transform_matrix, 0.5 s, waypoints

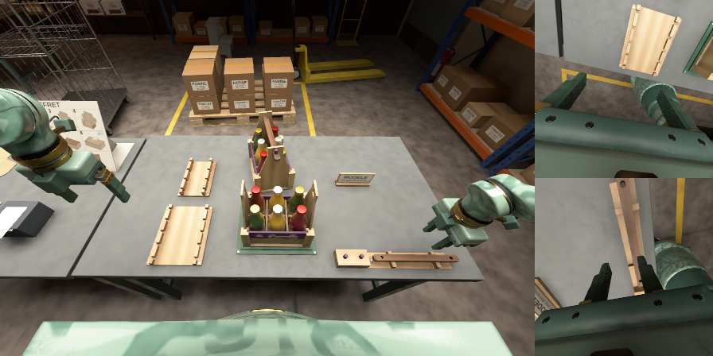R 333 -471 135, -2 0 -100, -100 1 2, 41. L 357 381 310, 0 0 -100, 0 -100 0, 110. Base. Head 0 52. Camera 106 0 693, 62 0 -78, 0 -100 0
right matrix: -0.005 -1.000 -0.016 0.333 -1.000 0.005 -0.001 -0.471 0.001 0.016 -1.000 0.135; gripper: 0.041
left matrix: 1.000 -0.002 0.000 0.357 -0.002 -1.000 0.000 0.381 0.000 0.000 -1.000 0.310; gripper: 0.110
base: 0.000 0.000 0.000
head: 0.000 0.900

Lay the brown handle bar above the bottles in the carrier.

right matrix: -0.014 -1.000 -0.017 0.307 -1.000 0.014 0.001 -0.584 0.000 0.017 -1.000 0.057
left matrix: 1.000 -0.002 0.000 0.358 -0.002 -1.000 0.001 0.381 0.000 -0.001 -1.000 0.310
